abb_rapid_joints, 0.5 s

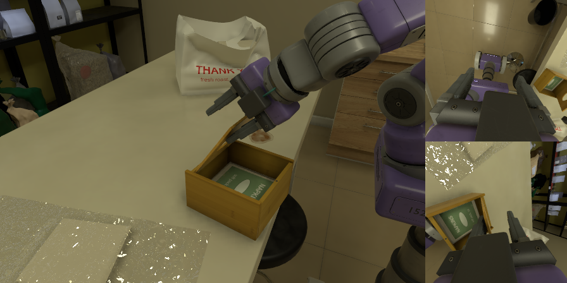R joints -52 50 -105 118 -6 33 -24, 311 -492 206, -12 -70 -70, -12 -69 71, 48. L joints -47 34 -15 62 -8 96 33, 428 -34 335, 0 0 -100, 0 -100 0, 94. Torso joints 330. Camera 743 -326 456, -78 -34 -53, -40 91 1
T_ROB_R: MoveAbsJ [-52.4,49.7,-105.3,118.0,-6.4,32.9,-23.6], vmax, fine, tool0;
T_ROB_R: g_MoveTo 48.5;
T_ROB_L: MoveAbsJ [-46.7,34.2,-15.3,61.6,-8.2,96.3,33.0], vmax, fine, tool0;
T_ROB_L: g_MoveTo 94.0;
Set_torso [329.6];

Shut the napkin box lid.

T_ROB_R: MoveAbsJ [-57.4,56.9,-100.2,124.0,-2.5,32.8,-17.0], vmax, fine, tool0;
T_ROB_R: g_MoveTo 48.3;
